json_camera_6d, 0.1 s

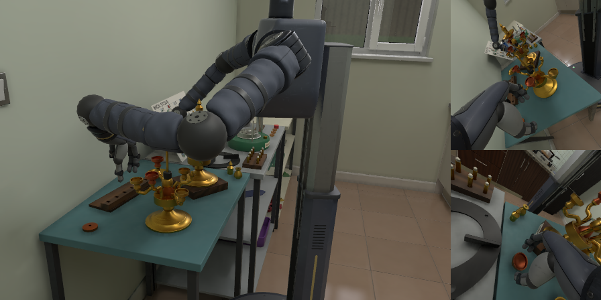R -128 46 1700, -3 94 33, 74 25 -63, 53, tips 15 13 124, 24 81 126, 6 81 125, -10 40 66, -21 40 59. L -269 61 1027, -2 94 33, -23 32 -92, 50, tips 15 -14 125, 24 -79 125, 6 -80 126, -10 -41 66, -22 -40 60. Base. Camera 656, 3 -94 -33
{"right": {"position": [-0.128, 0.046, 1.700], "rotation": [0.673, -0.223, 0.706, 0.739, 0.247, -0.627], "gripper": 0.053, "thumb": [0.015, 0.013, 0.124], "index": [0.024, 0.081, 0.126], "middle": [0.006, 0.081, 0.125], "ring": [-0.010, 0.040, 0.066], "little": [-0.021, 0.040, 0.059]}, "left": {"position": [-0.269, 0.061, 1.027], "rotation": [0.972, 0.098, -0.213, -0.233, 0.317, -0.919], "gripper": 0.050, "thumb": [0.015, -0.014, 0.125], "index": [0.024, -0.079, 0.125], "middle": [0.006, -0.080, 0.126], "ring": [-0.010, -0.041, 0.066], "little": [-0.022, -0.040, 0.060]}, "base": [0.000, 0.000, 0.000]}

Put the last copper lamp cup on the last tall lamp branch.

{"right": {"position": [-0.127, 0.048, 1.700], "rotation": [0.673, -0.226, 0.704, 0.739, 0.245, -0.628], "gripper": 0.053, "thumb": [0.015, 0.013, 0.124], "index": [0.024, 0.081, 0.126], "middle": [0.006, 0.081, 0.126], "ring": [-0.010, 0.040, 0.066], "little": [-0.021, 0.040, 0.059]}, "left": {"position": [-0.269, 0.060, 1.026], "rotation": [0.972, 0.099, -0.213, -0.233, 0.317, -0.919], "gripper": 0.051, "thumb": [0.015, -0.014, 0.125], "index": [0.024, -0.079, 0.125], "middle": [0.006, -0.080, 0.126], "ring": [-0.010, -0.041, 0.066], "little": [-0.021, -0.040, 0.060]}, "base": [0.000, 0.000, 0.000]}
